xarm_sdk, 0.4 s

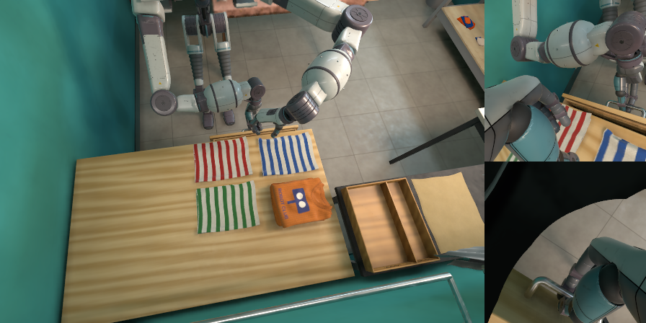R 545 178 694, 84 0 -55, -55 -1 -84, 0, tips 21 52 151, 27 66 155, 6 63 153. L 693 196 962, 17 1 -98, 56 82 10, 44, tips 21 -26 153, 30 -90 155, 6 -90 155. Base. Camera 1107 -4 1814, -32 8 -94, 16 99 3
right.set_servo_cartesian([545.1, 178.4, 693.5, -123.1, -0.5, -89.8])
right.set_gripper_position(0)
right.move_thumb(20.7, 51.5, 151.4)
right.move_index(27.5, 65.7, 154.5)
right.move_middle(6.1, 62.6, 152.7)
left.set_servo_cartesian([693.2, 196.4, 962.4, 173.9, 8.0, 144.5])
left.set_gripper_position(312)
left.move_thumb(21.1, -25.9, 153.1)
left.move_index(30.2, -89.9, 154.5)
left.move_middle(5.8, -90.1, 154.6)
base.move(0.0, 0.0, 0.0)

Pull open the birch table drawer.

right.set_servo_cartesian([508.0, 179.4, 696.0, -125.7, -0.5, -89.9])
right.move_thumb(23.9, 68.1, 145.2)
right.move_index(28.5, 47.9, 146.9)
right.move_middle(6.2, 60.2, 151.5)
left.set_servo_cartesian([692.4, 196.3, 963.0, 173.9, 8.1, 144.5])
left.move_thumb(21.3, -26.0, 153.2)
left.move_index(30.1, -89.1, 154.5)
left.move_middle(5.8, -90.0, 154.5)
base.move(0.1, 0.1, 0.0)
